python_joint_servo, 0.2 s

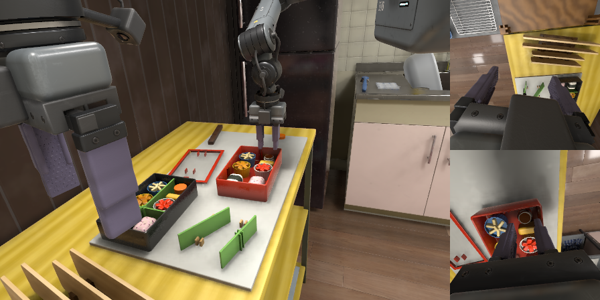R joints 87 39 -118 125 -66 -19 89, 322 -180 937, 0 0 -100, -99 12 0, 33. L joints 142 64 -144 112 -78 17 -166, 420 419 1151, 0 0 -100, 90 -43 0, 94. Torso joints 685. Base. Camera 244 593 1279, 24 -88 -41, -97 -23 -8
right.servo_j([1.517, 0.689, -2.056, 2.180, -1.155, -0.325, 1.557])
right.gripper.move(0.033)
left.servo_j([2.475, 1.114, -2.508, 1.954, -1.358, 0.294, -2.889])
left.gripper.move(0.094)
torso.move(0.685)
base.move(0.000, 0.000, 0.000)

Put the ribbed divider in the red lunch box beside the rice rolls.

right.servo_j([1.524, 0.597, -2.009, 2.174, -1.201, -0.290, 1.673])
left.servo_j([2.476, 1.114, -2.508, 1.953, -1.360, 0.294, -2.890])
